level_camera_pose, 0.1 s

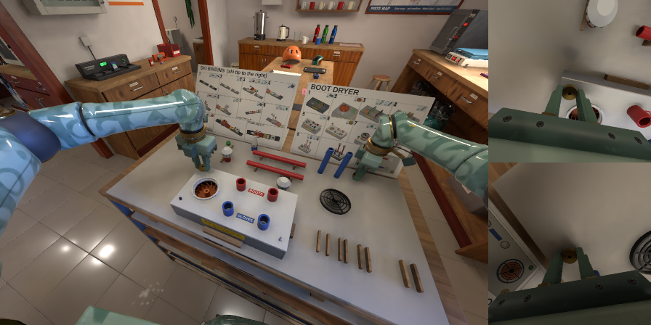R 430 461 409, 0 100 0, -61 0 -79, 27. L -141 392 388, 0 100 0, 93 0 -38, 27. Base. Camera 493, 0 70 72, 100 0 0
R608615352500600500439500421027 L465598347500600500593500462027 B500500500

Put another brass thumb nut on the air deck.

R607612351500600500441500419000 L465599347501600500593500462000
